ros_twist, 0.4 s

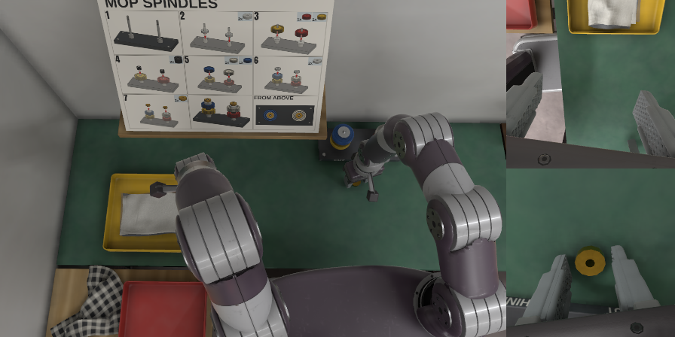R 429 -136 23, -1 -1 -100, -22 98 -1, 42. L 307 266 309, -1 0 -100, 96 -27 -1, 93. Base. Camera 55 184 1287, 32 -2 -95, -8 -100 -1

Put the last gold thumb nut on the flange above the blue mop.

right_twist: {linear: {x: 0.000, y: 0.000, z: -0.019}, angular: {x: 0.00, y: 0.00, z: 0.00}}
right_gripper: {position: 0.042}
left_twist: {linear: {x: 0.000, y: 0.000, z: 0.000}, angular: {x: 0.00, y: 0.00, z: 0.00}}
left_gripper: {position: 0.093}
cmd_vel: {linear: {x: 0.000, y: 0.000}, angular: {z: 0.000}}
